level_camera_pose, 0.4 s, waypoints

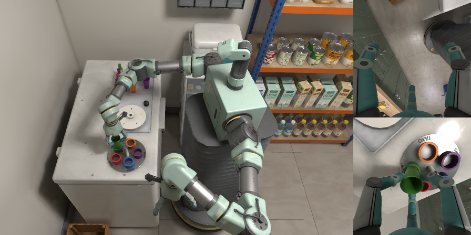R -271 1177 758, 0 100 0, 44 0 -90, 40, tips 0 -29 146, 24 13 146, -24 14 146. L 17 986 381, 0 100 0, -21 0 98, 142, tips 0 82 147, 71 -41 147, -71 -41 147. Base. Camera 1275, 3 79 61, 100 -3 0
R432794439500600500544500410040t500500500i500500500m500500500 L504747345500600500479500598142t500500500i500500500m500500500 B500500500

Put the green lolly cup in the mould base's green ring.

R432800439500600500544500410025t500508497i490495496m510494496
